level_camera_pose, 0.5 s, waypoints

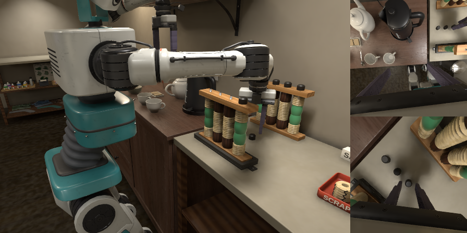R 305 401 849, 0 100 0, 93 0 -36, 46. L -48 129 1065, 0 100 0, 56 0 -83, 128. Base. Camera 443, -1 37 93, 100 2 0
R576600462500600500593500464046 L488532516500600500556500417128 B500500500

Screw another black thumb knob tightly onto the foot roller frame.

R576607462500600500593500464006
